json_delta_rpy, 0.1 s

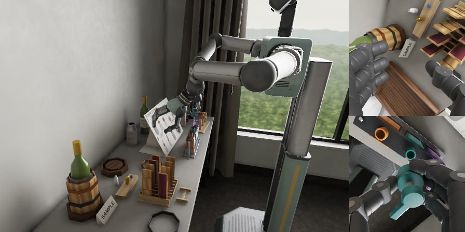R 483 -87 1039, -1 0 -100, 64 -77 -1, 27, tips 0 -19 144, 23 12 144, 0 26 147, -23 11 144. L 565 382 1131, 59 18 -79, -73 -30 -61, 48, tips 0 34 145, 23 -32 147, 0 -32 147, -23 -32 147. Base. Camera 299 1258 1533, 21 -91 -36, -97 -24 3

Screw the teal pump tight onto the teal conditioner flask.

{"right": {"position": {"x": -0.1, "y": -0.2, "z": -2.4}, "rotation": {"roll": 0.1, "pitch": 0.0, "yaw": 1.3}, "grip": 0.10}}
